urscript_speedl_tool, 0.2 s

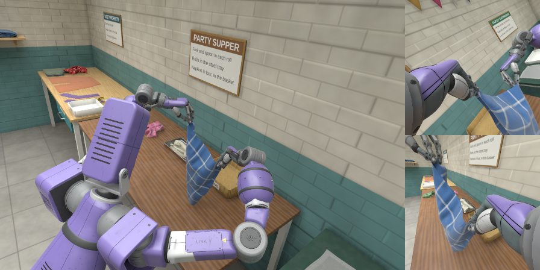R 115 601 889, -52 82 23, 14 -18 97, 0, tips 14 42 125, 20 50 126, 5 50 125, -12 47 122. L -25 456 1000, 54 84 4, -84 54 -7, 0, tips 13 -44 123, 23 -47 124, 3 -50 127, -13 -47 122. Base. Camera 937, 3 46 89, 100 -7 0

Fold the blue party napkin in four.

speedl(in_tool([-0.010, -0.023, -0.071, -0.20, -0.41, 0.13]), a=5) # right
rq_move(255) # right
set_thumb([0.000, 0.000, 0.000]) # right
set_index([0.000, 0.000, 0.000]) # right
set_middle([0.000, 0.000, 0.000]) # right
set_ring([0.000, 0.000, 0.000]) # right
speedl(in_tool([-0.002, 0.025, 0.011, -0.07, -0.20, -0.34]), a=5) # left
rq_move(255) # left
set_thumb([0.000, 0.000, 0.000]) # left
set_index([0.000, 0.000, 0.000]) # left
set_middle([0.000, 0.000, 0.000]) # left
set_ring([0.000, 0.000, 0.000]) # left
set_base([0.000, 0.000, 0.00])
